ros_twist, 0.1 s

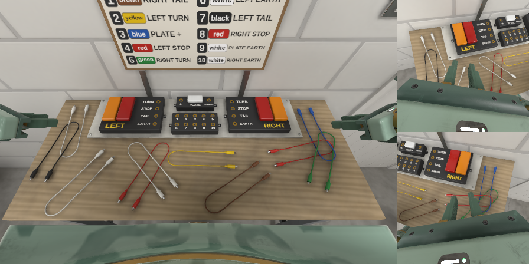R 388 -387 215, 54 24 -80, 43 -90 3, 26. L 388 403 222, 56 -25 -79, -42 -91 -1, 26. Base. Head 0 57. Camera 106 0 605, 54 0 -84, 0 -100 0

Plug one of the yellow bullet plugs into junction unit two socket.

right_twist: {linear: {x: 0.009, y: 0.143, z: -0.050}, angular: {x: -0.45, y: 0.31, z: 0.30}}
right_gripper: {position: 0.026}
left_twist: {linear: {x: 0.000, y: 0.000, z: 0.000}, angular: {x: 0.00, y: 0.00, z: 0.00}}
left_gripper: {position: 0.026}
cmd_vel: {linear: {x: 0.000, y: 0.000}, angular: {z: 0.00}}
head: {pan: 0.00, tilt: 0.00}
